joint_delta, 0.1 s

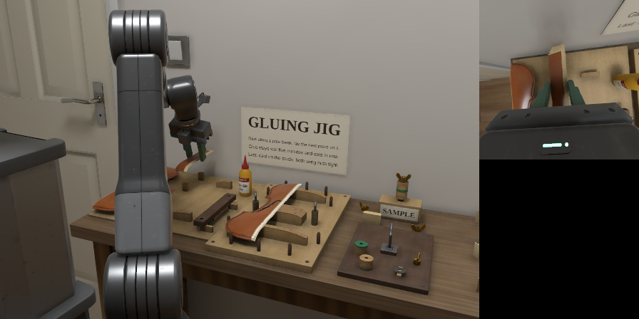R joints -36 35 74 -10 47 37, 620 297 100, 40 14 -91, 11 -99 -10, 34. Torso joints 302. Base. Camera -416 -460 507, 82 48 -31, 50 -86 -1

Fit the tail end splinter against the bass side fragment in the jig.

R524440534520521464493 B500500500
